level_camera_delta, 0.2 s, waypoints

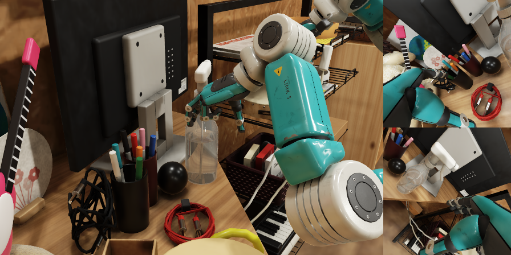R 190 184 687, 0 100 0, -80 0 60, 63, tips 10 -8 81, 14 69 82, 3 70 83, -8 70 80, -19 69 68. L 37 227 517, -4 99 16, 97 8 -25, 63, tips 10 8 81, 16 -69 82, 4 -70 83, -7 -27 44, -14 -26 40. Camera 435, 0 41 91, 100 0 0

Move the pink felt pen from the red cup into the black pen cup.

R500500500500500500500 L498500501500499500500t500498501i500502501m500502500r500500500l500500500
